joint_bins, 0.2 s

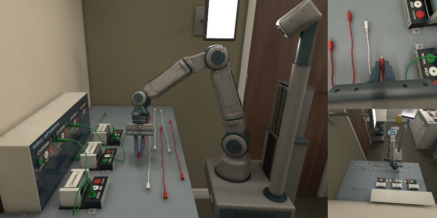R joints 23 14 29 114 26 55 -103, 479 118 57, -1 47 -88, 100 5 1, 10. Torso joints 369. Base. Camera 344 945 530, 4 -95 -32, -100 -5 2

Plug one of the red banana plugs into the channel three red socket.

128 118 126 128 133 130 144 0 128 128 128 128
